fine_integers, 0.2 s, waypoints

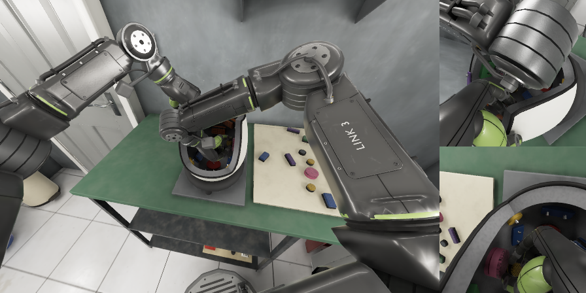R 476 -146 160, 48 -85 -21, -26 10 -96, 7, tips 15 30 123, 16 61 124, 6 43 74, -10 40 66, -22 40 59. L 533 -20 249, 41 1 -91, 46 86 22, 26, tips 8 -23 123, 24 -64 126, 2 -64 125, -10 -43 56, -22 -41 51. Base. Camera 105 -19 507, 71 -18 -68, -24 -97 0
47576,-14650,15975,-7781,21634,-18227,715,1517,3021,12309,1574,6136,12399,637,4338,7374,-984,3993,6561,-2164,3951,5928,53313,-2033,24891,7177,26323,1730,2606,752,-2259,12306,2402,-6369,12554,156,-6362,12543,-1024,-4271,5572,-2183,-4140,5117,0,0,0

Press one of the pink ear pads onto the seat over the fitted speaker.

47591,-14640,15958,-7782,21637,-18224,0,1617,4421,11909,1774,4736,11998,637,4338,7174,-984,4093,6361,-2064,3951,5728,53263,-2103,24752,7241,26267,1814,1110,1955,-7688,9250,1995,-3879,11466,501,-4028,11367,-1056,-4214,5580,-2113,-4056,5208,-16,-9,-2
